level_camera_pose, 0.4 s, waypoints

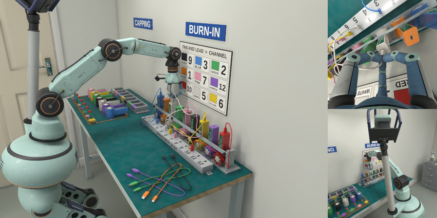R 52 491 1429, 2 100 -4, 51 2 86, 2, tips 0 -8 133, 9 5 133, -7 5 134. Base. Camera 683, 0 37 93, 100 1 0
R513623607502600496551502586002t500500500i500500500m500500500 B500500500

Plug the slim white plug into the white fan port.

R513625608502600495551503586000t500505497i493496496m506496496
